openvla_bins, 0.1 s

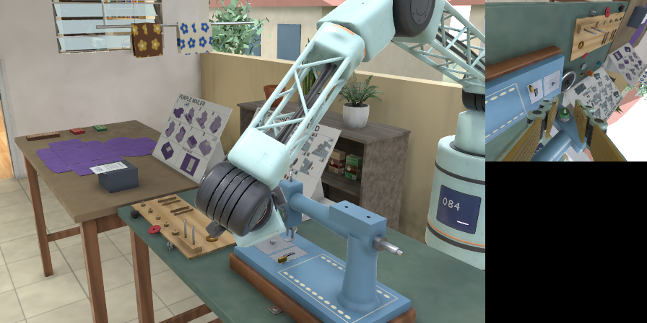R 54 120 977, 20 20 96, -37 -89 26, 35. Base. Camera 610, -1 -95 -32

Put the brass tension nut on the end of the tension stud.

119 130 123 129 129 133 51 128 128 128
